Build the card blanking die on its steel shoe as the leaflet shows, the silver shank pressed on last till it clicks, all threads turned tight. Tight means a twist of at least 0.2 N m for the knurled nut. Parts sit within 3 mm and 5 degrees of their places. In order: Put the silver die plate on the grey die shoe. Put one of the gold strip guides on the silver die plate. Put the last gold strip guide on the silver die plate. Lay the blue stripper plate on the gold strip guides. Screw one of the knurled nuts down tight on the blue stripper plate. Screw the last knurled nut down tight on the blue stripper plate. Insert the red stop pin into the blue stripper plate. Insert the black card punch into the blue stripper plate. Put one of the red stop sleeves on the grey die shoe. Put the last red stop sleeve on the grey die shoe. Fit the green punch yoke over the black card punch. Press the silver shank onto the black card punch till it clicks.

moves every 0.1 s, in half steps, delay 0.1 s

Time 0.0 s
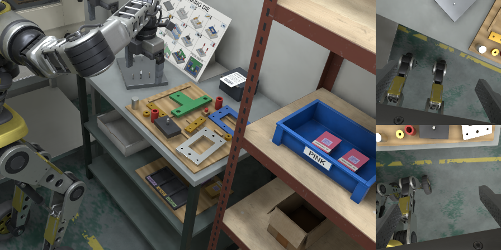C540 R483670508500600500576500435110e459614440 L442673585500600500576500435110e378628618

hold
B500500498
B500500493
B500500487
B500500480
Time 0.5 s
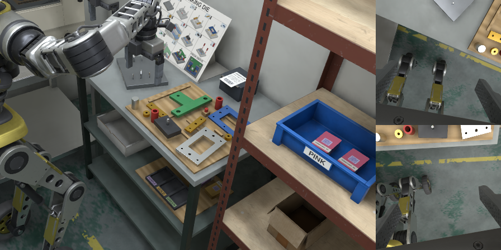C540 R483670507500600500575500434110e459614440 L443673584500600500575500434110e379628618

B500500473
R500500498 B500500466
B500500460
L502500498 B500500454
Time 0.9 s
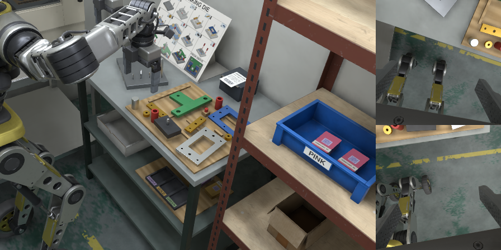C540 R482670497500600500569500428110e452614433 L449673577500600500569500428110e387628617

B500500448
B500500443
B500500438
R500500498 B500500434
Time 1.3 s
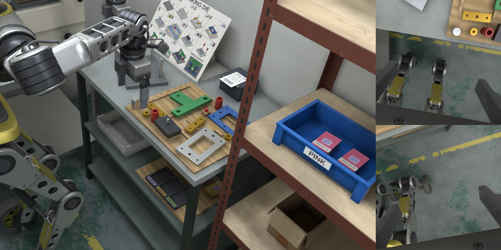C540 R477670478500600500557500418110e438614420 L457673563500600500557500418110e402628612

B500500430
B500500426
B500500423
B500500421
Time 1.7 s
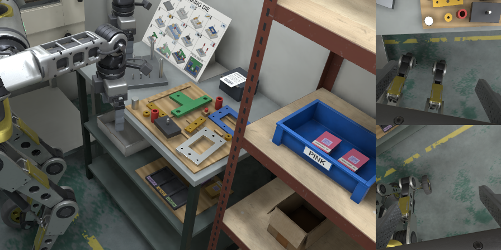C540 R466670455500600500538500407110e416614408 L465673543500600500537500407110e422628603

B500500419
B500500417
B500500416
B500500416
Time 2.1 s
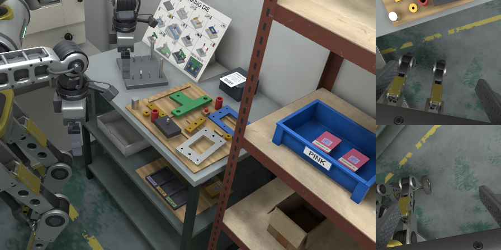C540 R447670433500600500513500401110e387614399 L468673518500600500513500401110e441628587

B500500416
B500500417
B500500419
B500500421
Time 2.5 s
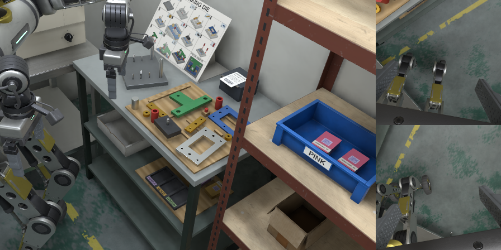C540 R423670415500600500488500401110e357614398 L465673492500600500488500401110e456628566

B500500423
B500500425
B500500429
B500500433
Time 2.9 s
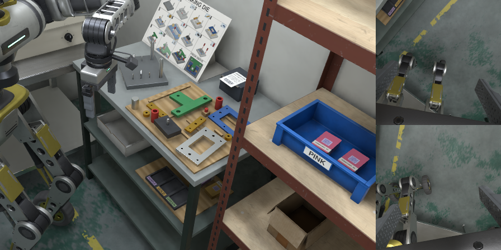C540 R395670404500600500463500407110e323614406 L455673468500600500463500407110e466628538

B500500437
B500500442
B500500448
B500500454
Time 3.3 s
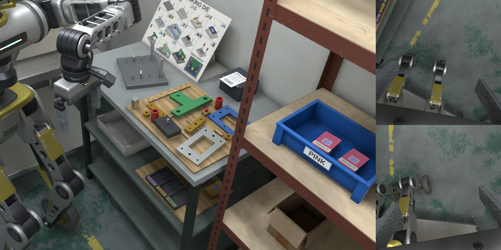C540 R377670401500600500449500414110e308614413 L446673454500600500448500414110e468628524

B500500459
R502500500 B500500465
B500500471
B500500478
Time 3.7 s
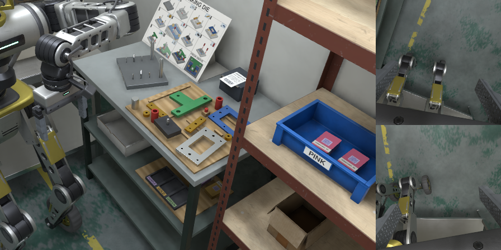C540 R363670401500600500439500421110e295614422 L438673445500600500438500421110e468628511

L502500502 B500500485
R502500502 B500500492
B502500498
B510500500
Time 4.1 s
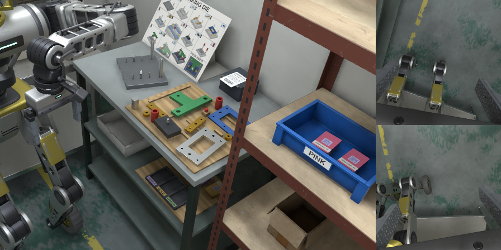C540 R359670401500600500436500424110e291614425 L436673443500600500435500424110e468628506

B521500500
B533500500
B543500501
B552500500
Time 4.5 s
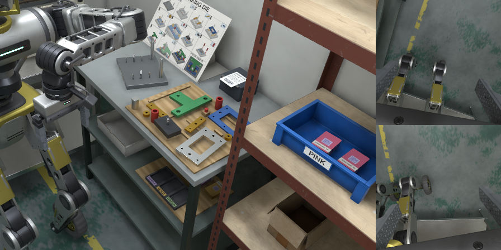C540 R369670393500600500436500423110e301614416 L446672434500600500436500424110e478628498

B558500500
B562500500
B565500501
B565500501
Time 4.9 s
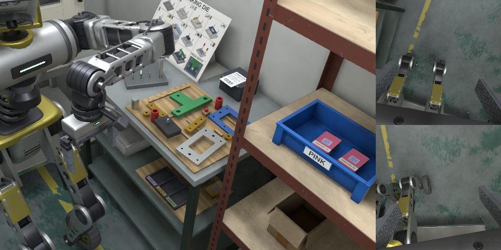C540 R387670378500600500436500423110e316614404 L464673419500600500436500423110e493628485

B563500500
B558500500
B552500500
B544500500
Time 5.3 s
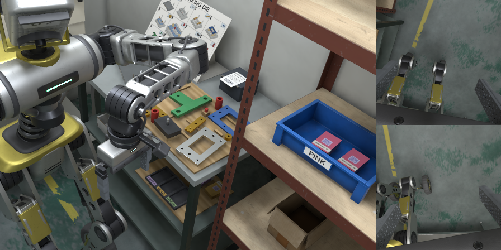C540 R410670359500600500436500423110e341614382 L486673400500600500436500423110e518628464

B534500500
B523500500
B511500500
B503500503
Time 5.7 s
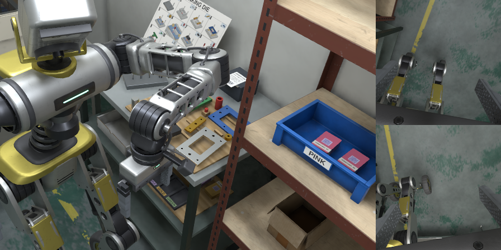C540 R418670351500600500436500423110e350614375 L495673393500600500436500423110e527628457

B499500511
B499500522
R502500500 B500500533
L502500502 B501500542
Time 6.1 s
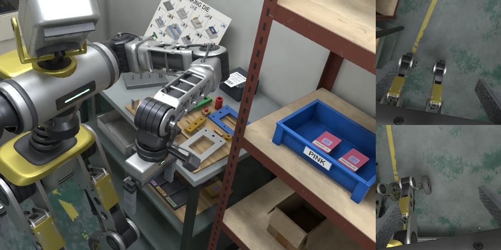C540 R423670352500600500439500420110e352614373 L497673397500600500439500421110e527628460

R502500500 B501500551
B501500559
R502500500 B500500566
B500500571
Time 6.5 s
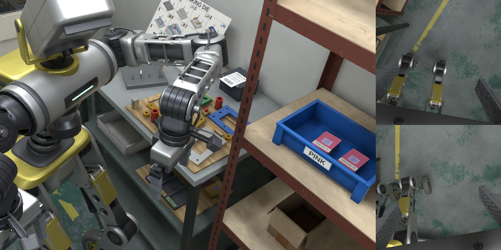C540 R442670352500600500453500412110e368614363 L508673409500600500453500412110e527628476

L500500502 B500500575
B500500578
B500500579
B500500578
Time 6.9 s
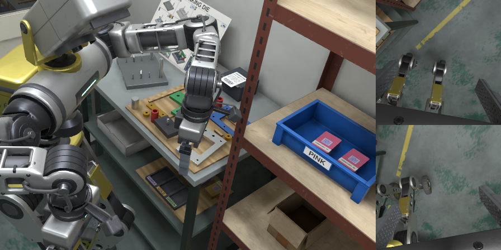C540 R468670359500600500475500403110e393614352 L520673430500600500475500403110e523628499

B500500576
B500500573
B500500568
B500500562
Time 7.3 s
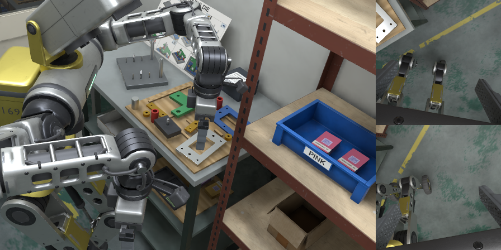C540 R492670372500600500497500400110e421614348 L526673452500600500497500400110e513628520

B500500554
B500500545
L500500498 B500500536
B500500526
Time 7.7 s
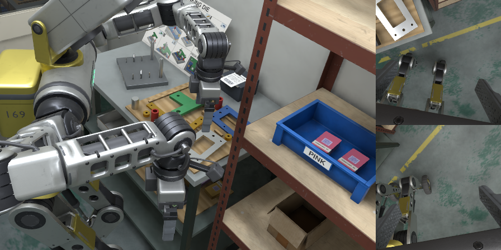C540 R506670383500600500513500401110e441614349 L527673468500600500513500401110e503628534

R498500498 B500500515
L500500498
hold
hold
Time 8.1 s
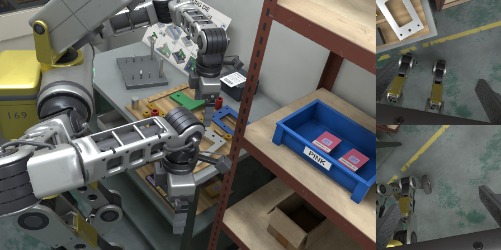C540 R509670386500600500517500401110e447614349 L527673472500600500516500401110e499628538

hold
hold
L501504504500498500500
L503516518500494500500
L506538537500486500500e500534538
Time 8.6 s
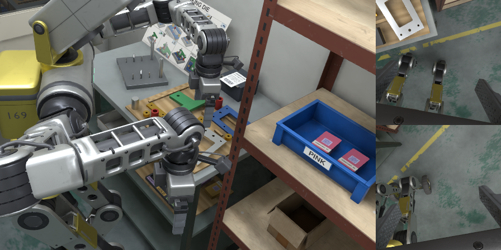C540 R509670386500600500517500401110e447614349 L527673472500600500518500402110e499628538

L506560560498480500500e500556559
L501578577498472500500e492568574
L492590586500468500500e481576582
L480598588500466500500e471580582
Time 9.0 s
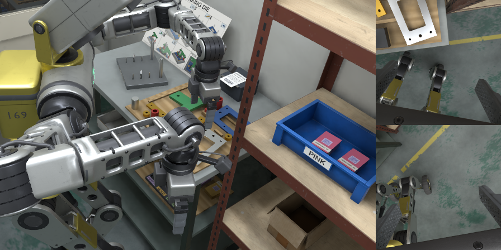C540 R509670386500600500517500401110e447614349 L527687486500600499534499406110e499638550

Re502502500 L471594584500468500500e461576580
L464582575500472500500e457564568
L463566559502476502500e459550556
L470546541502482502500e468536538
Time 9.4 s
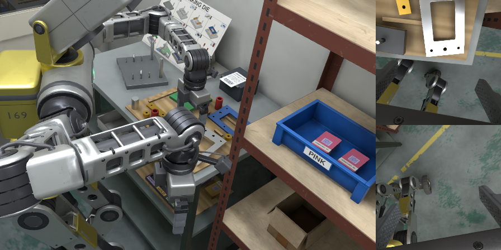C540 R509670386500600500517500401110e447614349 L520708505500600499557500418110e488657570

L483524521
L495508507500498500500
hold
hold
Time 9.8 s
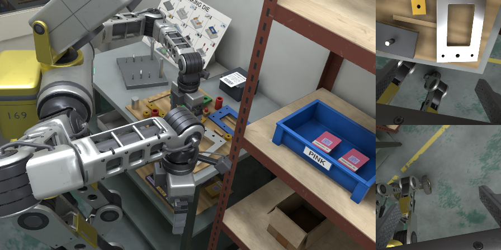C540 R509670386500600500517500401110e447615349 L518711508500600500560500420110e486659572

L512516502502494502500
L529536505504488501500
L544554507505484503500
L552562510505482503500
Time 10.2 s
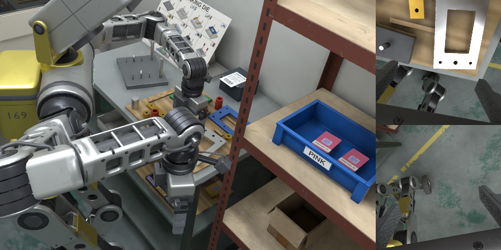C540 R509670386500600500517500401110e447615349 L522717508499600502565502424110e487661571

L552566510505482503500
L552562510505482503500
L542550507504486501500
L527534504504490499500
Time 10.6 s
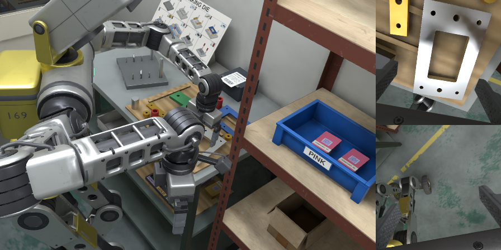C540 R509670386500600500517500401110e447614349 L534732511495600505575507434110e491668563

L514516502
hold
hold
hold
L500514502
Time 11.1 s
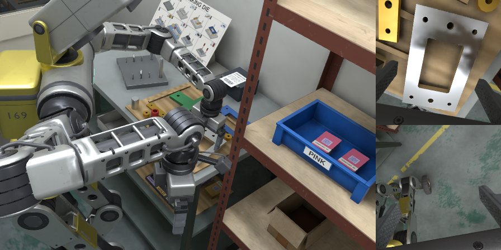C540 R509670386500600500517500401110e447614349 L536734511495600506576507436110e491669561

L500528502
L498532500
L498526500
L498522502
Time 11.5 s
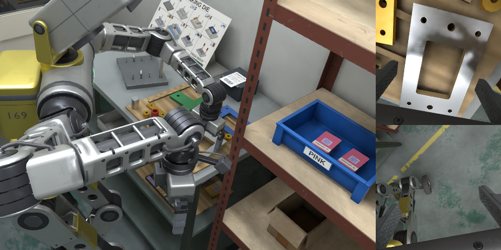C540 R509670386500600500517500401110e447615349 L536738511495600506576507436110e491671561

L500520502
hold
hold
hold
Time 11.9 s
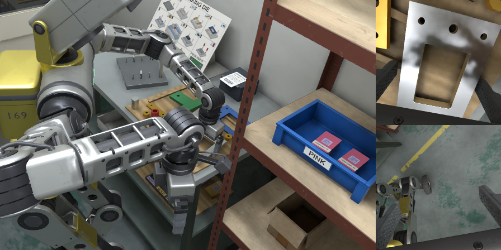C540 R509670386500600500517500401110e447615349 L536742511495600506576507436110e491673560

L500500500500500500460
L500500500500500500460
L500500500500500500460
L498500500500500500490
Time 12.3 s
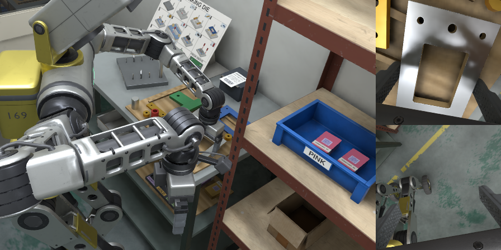C540 R509670386500600500517500401110e447615349 L536742511496600506576507436100e491673560

L498486500500500500490e503486504
L498462500500500500490
L499426508500498498500
L491394520500494498500
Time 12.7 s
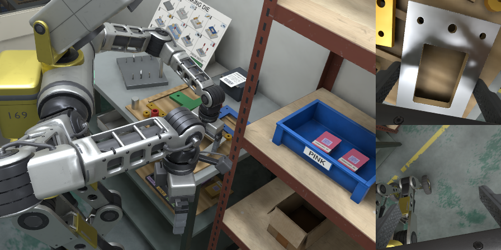C540 R509670386500600500517500401110e447614349 L535735512495600506576507436100e491669562

L478394540500490500500
L466414561500484498500
L454442579500478498500e443470574
L448464590500476498500e430476577
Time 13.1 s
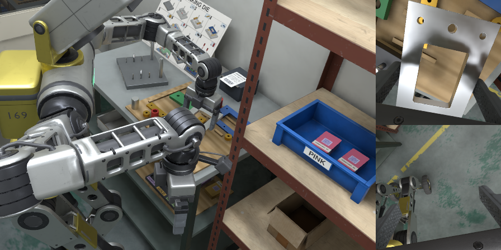C540 R509670386500600500517500401110e447614349 L530719522496600505582506443100e486663571

L445478594500476498500e422482570
L443484595500476498500e414484565
L443488595500474498500e408484558
L445490594500474498500
